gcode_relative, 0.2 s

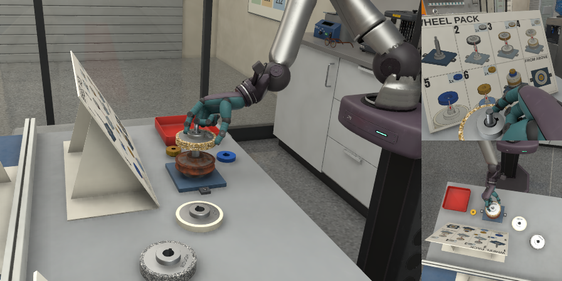R 558 -82 118, 54 40 -74, 72 -68 15, 44, tips 15 6 125, 15 87 125, 6 44 67, -9 40 59, -21 39 54. Base. Camera 935 792 504, -38 -84 -39, -92 40 5

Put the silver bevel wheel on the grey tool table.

G91 G1 X0.1 Y0.6 Z24.2 A0.0 B0.0 C0.0 S29.4
M100 (middle) 0.0 0.0 -1.8
M100 (ring) -0.9 0.9 -0.6
M100 (little) -0.4 1.1 -1.1
